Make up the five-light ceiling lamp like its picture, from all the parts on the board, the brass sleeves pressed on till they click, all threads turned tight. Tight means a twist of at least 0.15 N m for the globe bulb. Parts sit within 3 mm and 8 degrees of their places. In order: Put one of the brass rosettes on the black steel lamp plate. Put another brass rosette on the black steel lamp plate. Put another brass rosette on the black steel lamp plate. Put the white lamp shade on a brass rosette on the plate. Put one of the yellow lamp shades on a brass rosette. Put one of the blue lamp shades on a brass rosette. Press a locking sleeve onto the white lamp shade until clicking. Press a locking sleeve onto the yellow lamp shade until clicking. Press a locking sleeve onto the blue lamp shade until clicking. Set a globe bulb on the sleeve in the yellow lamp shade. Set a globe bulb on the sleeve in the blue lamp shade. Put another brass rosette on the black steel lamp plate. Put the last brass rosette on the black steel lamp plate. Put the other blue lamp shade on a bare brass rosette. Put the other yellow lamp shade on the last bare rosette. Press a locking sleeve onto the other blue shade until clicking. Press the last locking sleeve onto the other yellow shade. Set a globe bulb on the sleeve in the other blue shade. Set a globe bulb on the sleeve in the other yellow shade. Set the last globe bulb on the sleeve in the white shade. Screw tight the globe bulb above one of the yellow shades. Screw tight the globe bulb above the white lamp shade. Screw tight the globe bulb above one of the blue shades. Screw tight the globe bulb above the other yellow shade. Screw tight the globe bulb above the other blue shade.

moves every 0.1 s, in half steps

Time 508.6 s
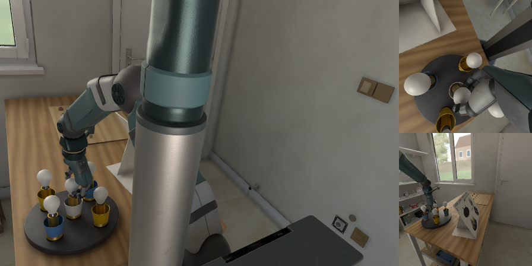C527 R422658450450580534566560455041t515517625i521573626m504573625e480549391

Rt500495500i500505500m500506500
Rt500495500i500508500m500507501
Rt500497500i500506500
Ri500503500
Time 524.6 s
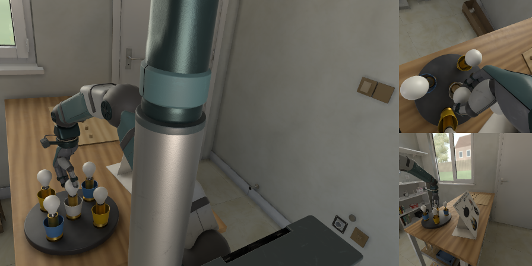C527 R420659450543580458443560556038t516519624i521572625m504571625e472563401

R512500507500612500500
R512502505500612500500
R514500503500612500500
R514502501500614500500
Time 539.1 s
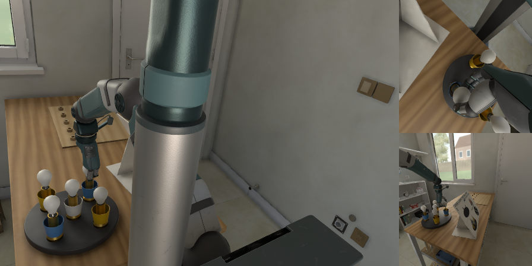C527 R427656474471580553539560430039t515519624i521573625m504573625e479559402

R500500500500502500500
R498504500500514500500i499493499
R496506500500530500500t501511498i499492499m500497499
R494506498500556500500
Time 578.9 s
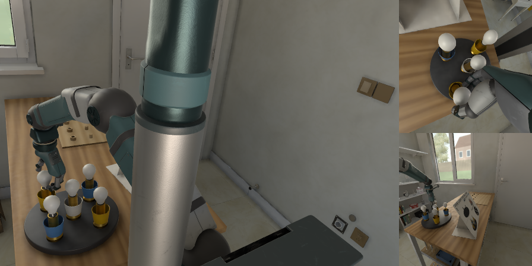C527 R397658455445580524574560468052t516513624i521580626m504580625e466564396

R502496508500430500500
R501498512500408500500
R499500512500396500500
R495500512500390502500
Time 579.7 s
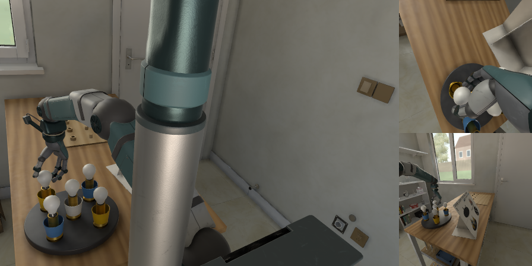C527 R397657457468580449543560567052t516513624i521580626m504580625e466573403

R488500503500386502500
R488500499500388500500
R488500497500388500500
R488500495500388500500
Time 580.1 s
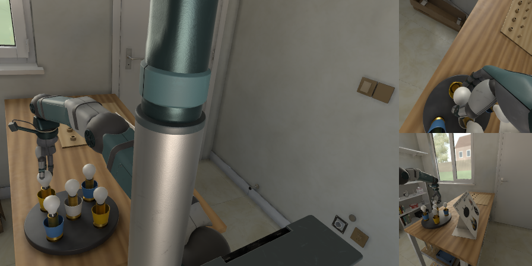C527 R396657456523580444470561574052t516513624i521580626m504580625e461583406

R490500491500386500500
R493502490500388500500
R495500490500388500500
R497500488500388500500
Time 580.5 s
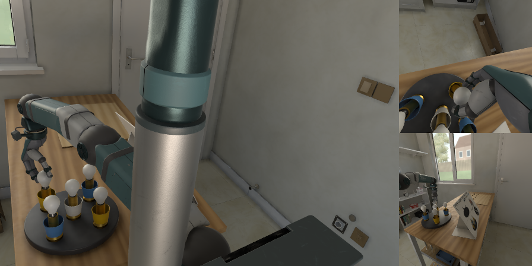C527 R396657456557580479425560527052t516513624i521580626m504580625e457591405

R499500488500388500500
R503500488500388500500
R505500488500388500500
R507498488500388500500
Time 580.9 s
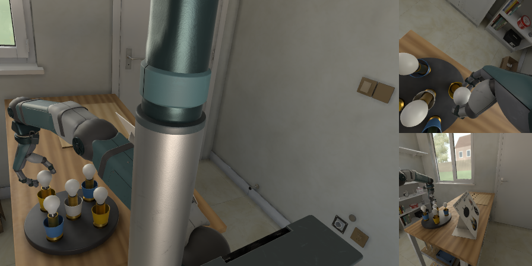C527 R396657455553580528429560463052t516513624i521580626m504580625e456586401

R509498490500388500500
R510498493498388500500
R512500495498388500500
R512500497500388500500
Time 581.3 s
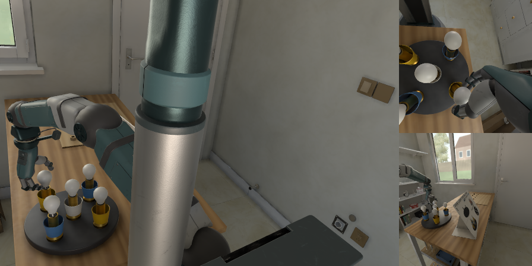C527 R397657455515580558480560423052t516513624i521580626m504580625e459575397

R512498499500386500500
R512498503500392500500
R512500505498400500500
R508500504498418500500
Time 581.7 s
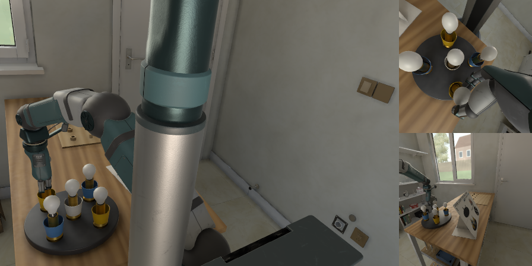C527 R397657455470580552540560431052t516513624i521580626m504580625e463567395

R506500504500444500500
R502500502500470500500
R500500500500488500500
hold
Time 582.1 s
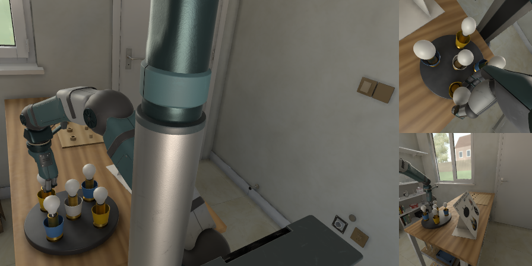C527 R397657455460580545553560440052t516513624i521580626m504580625e465565395

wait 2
Rt499505500i500495500m500495500
hold
Rt500505500i500495500m500495500
Rt500504500i500494500m500495500
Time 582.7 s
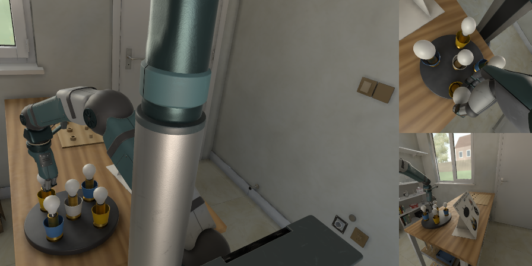C527 R397657455460580545553560440044t515517624i521576626m504575625e465565395

Rt500499500i500494500m500495500
R502500500i500499500m500495500
Rt500501500i500497499m501500500
Rt501508500i500495499m500500499
Rt501513498i499492498m500498499
Rt501511498
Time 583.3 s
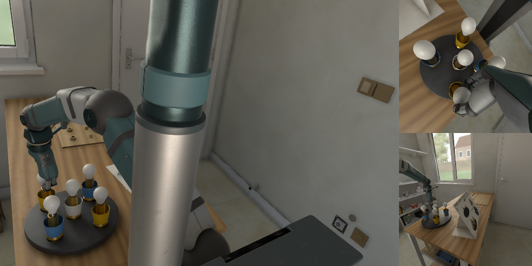C527 R397657455460580545553560440040t515518625i521573626m504572625e465565395

R500500500500506500500i499491498m500496499
R498500498500520500500
R496500498500542500500t501510499
R494502496500570500500t501512498
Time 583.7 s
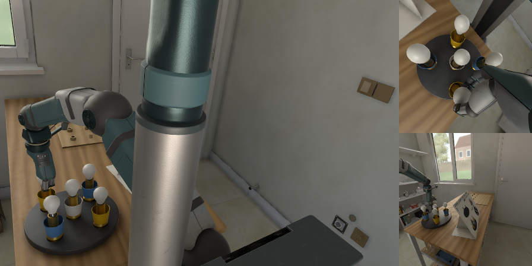C527 R397657455468580551543560432039t514518624i521572625m504572625e464566395

R490502495500592500500t502513498i500490498m500496499
R488502497500604500500t502514498
R488502499500610500500
R488502503502612500500
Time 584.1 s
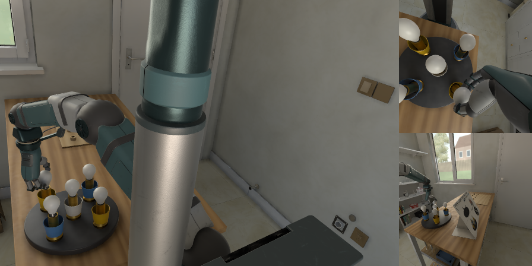C527 R397658455511580559487560421038t514518624i522572625m504572625e459573396

R488502505502614500500
R490502507502614500500
R491502510502614500500
R493502512502614500500
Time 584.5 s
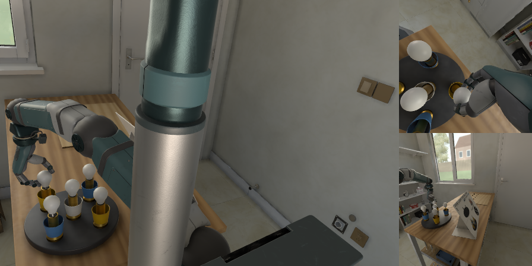C527 R396658455552580531432560458038t514518624i522572625m504572625e456584400

R497502514502612500500
R499502514500612500500t504514497
R501502512500612500500
R505502512500612500500
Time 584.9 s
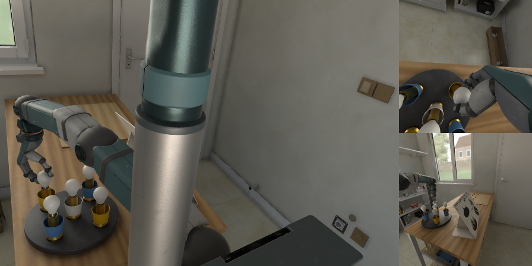C527 R395658456558580483424561522038t514518624i522572625m504572625e456592405

R507502510500612500500
R510500509500614500500
R512500509500614500500
R512500505500614500500
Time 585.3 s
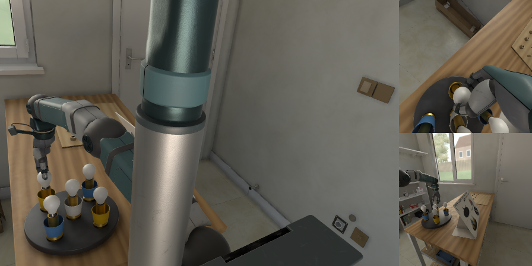C527 R396658456526580446465560572038t515518624i522572625m504571625e460585406

R512500503500612500500
R514502499500612500500
R514502497500614498500
R512502495498612498500
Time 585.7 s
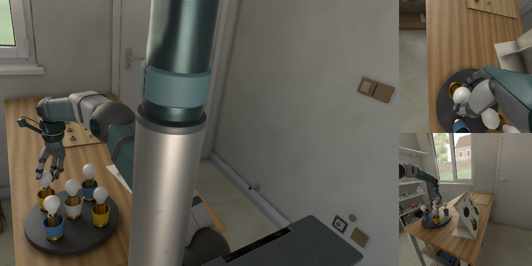C527 R397658457477580444530560574038t516518624i522572625m504571625e465574404

R510502493500612498500
R509500490500612500500
R507500488500612500500
R503502488500612498500
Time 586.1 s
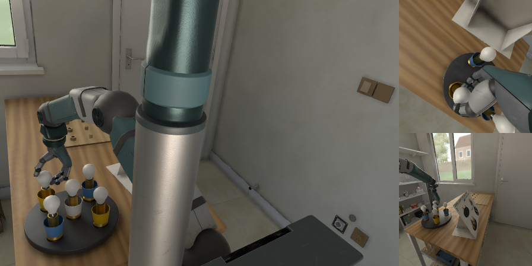C527 R397658456443580480575560528038t516518624i522572625m504571625e468566400

R501502488498608498500
R499500488500602498500
R498502492500582500500
R498502494500556500500
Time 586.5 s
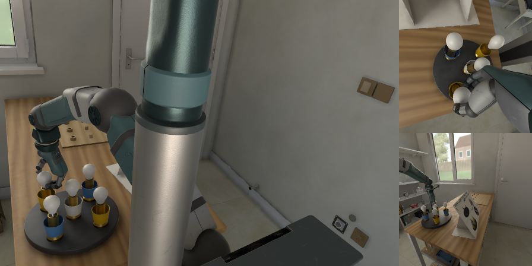C527 R398658455444580522574560471038t516518624i522572625m504571625e466564396

R498500498500532500500t501514498
hold
hold
hold
Rt501507499i499495499m500498500
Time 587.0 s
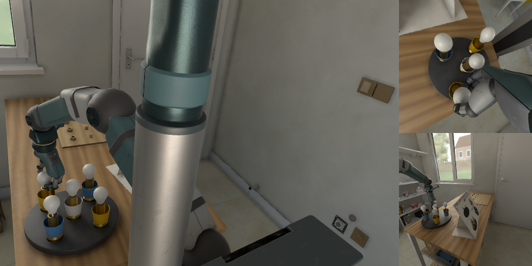C527 R398658455448580529570560460040t515517624i521572625m504571625e466565396

Rt500499500i500499500m500499500
Rt500498500i500502500m500502500
Rt500496500i500504500m500504500
Rt500495500i500508500m500509500
Ri500507500
Rt500499500i500504500
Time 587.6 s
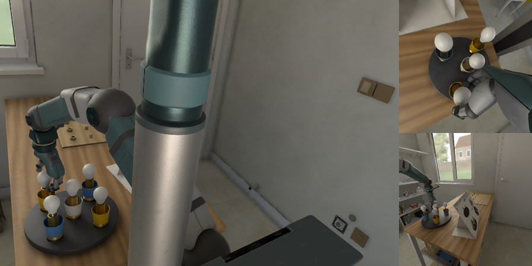C527 R397658456448580529570560461053t515512624i522580625m504580625e466565396

hold
R500500500500494500500
R502498502500482500500
R502498504500458500500
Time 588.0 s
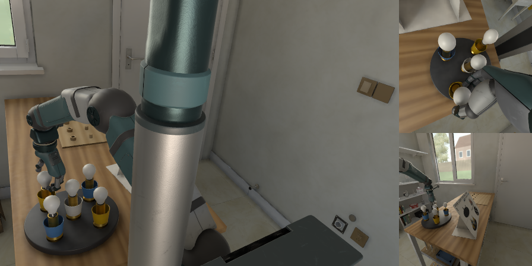C527 R397658456445580524573560468053t515513624i522580625m504581625e466564396

R502498508500430500500
R501500510500408500500
R499500512500394500500
R497500512500390500500
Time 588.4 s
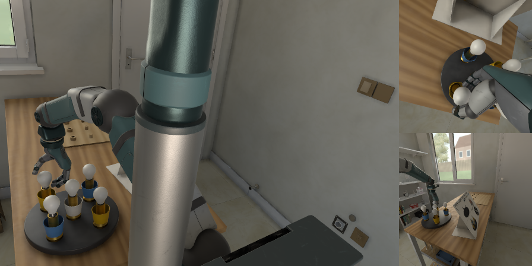C527 R397658456442580483577560522053t515513624i522580625m504581625e467566399

R493500512500388500500
R491500510500388500500
R490500507500388502500
R490500505500386502500
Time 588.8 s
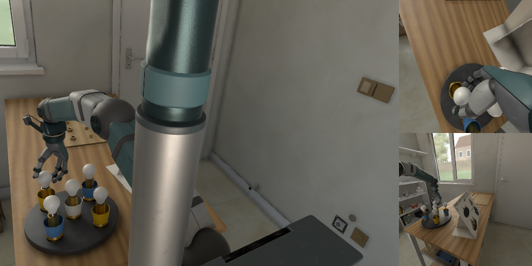C527 R397658457474580446535560572053t515513624i522580625m504581625e466573403

R488500501500386500500
R488502499500388500500
R488502497500388502500
R488500495500388500500
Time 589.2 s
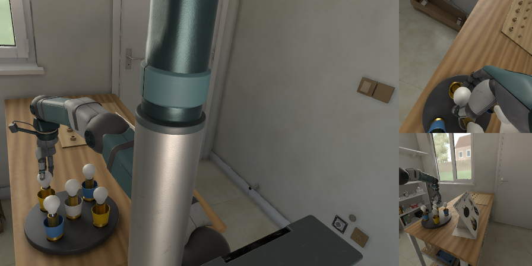C527 R396658456523580444470560574053t515513624i522580625m504581625e461583406

R490500493500388500500
R493500490500386500500
R495500488500386500500
R497500488500388500500
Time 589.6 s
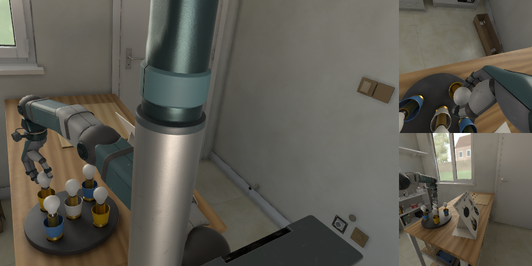C527 R396658456557580480425560527053t515513624i522580625m504581625e457591405

R499500488500388500500
R503498488500388500500
R505498488500388500500
R507500488500388500500
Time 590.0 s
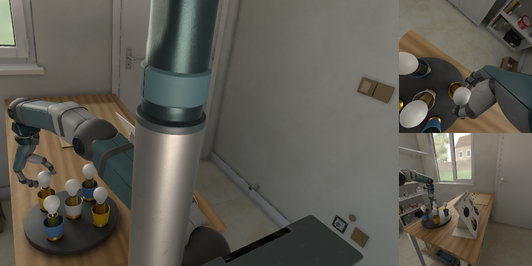C527 R396658455553580528429560463053t515513624i522580625m504581625e456586401

R509500490498388500500
R510498493498388500500
R512498495500388500500
R512500497500386500500
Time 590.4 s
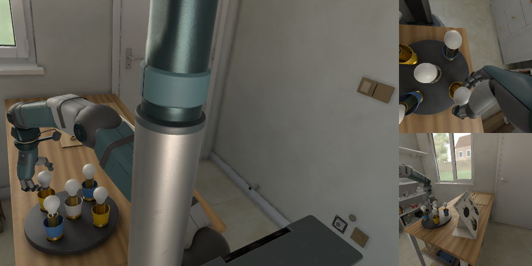C527 R397658455515580558480560423053t515513624i522580625m504581625e459575397

R512500499500386500500
R512500503498392500500
R512498505498400498500
R508498504500418500500
